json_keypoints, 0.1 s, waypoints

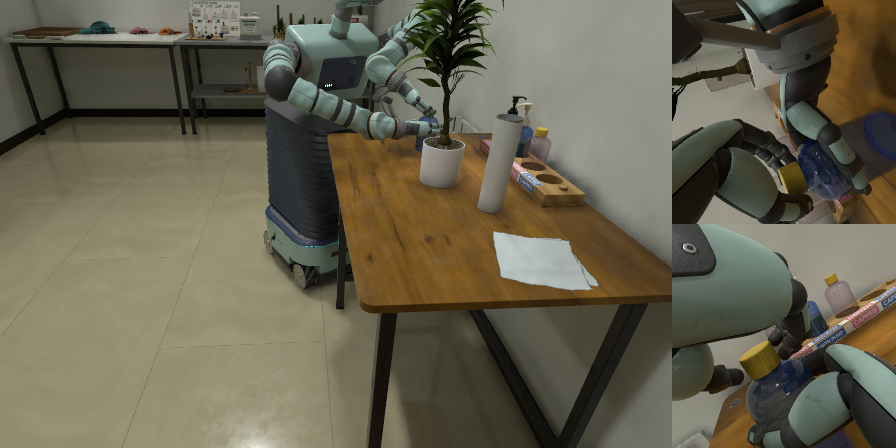R 575 56 802, -38 90 -21, 92 39 1, 47, tips 16 10 104, 19 73 108, 5 67 105. L 578 41 852, 30 77 -56, -93 37 1, 30, tips 13 -18 105, 20 -60 106, 5 -60 105. Base. Camera 1485 -898 1180, -72 49 -49, 55 84 2
{"right": {"points": [620.5, -52.7, 827.7, 544.4, 42.5, 801.9, 606.5, 68.6, 802.8], "thumb": [15.7, 10.1, 104.5], "index": [18.8, 72.8, 107.8], "middle": [4.9, 67.4, 105.3]}, "left": {"points": [542.3, -51.8, 919.1, 555.3, 49.8, 851.9, 601.6, 31.4, 851.3], "thumb": [13.1, -17.7, 104.6], "index": [19.9, -60.0, 105.7], "middle": [5.1, -60.2, 105.0]}, "base": [0.0, 0.0, 0.000]}

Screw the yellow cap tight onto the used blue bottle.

{"right": {"points": [620.8, -53.1, 822.6, 551.8, 45.3, 796.9, 600.3, 65.3, 797.1], "thumb": [17.3, 55.7, 87.8], "index": [16.7, 46.0, 105.7], "middle": [4.1, 49.5, 100.1]}, "left": {"points": [543.7, -51.6, 918.2, 560.1, 48.7, 850.9, 599.2, 33.1, 850.4], "thumb": [13.1, -21.7, 104.6], "index": [19.9, -57.6, 105.6], "middle": [5.1, -55.7, 105.0]}, "base": [0.2, 0.1, 0.000]}
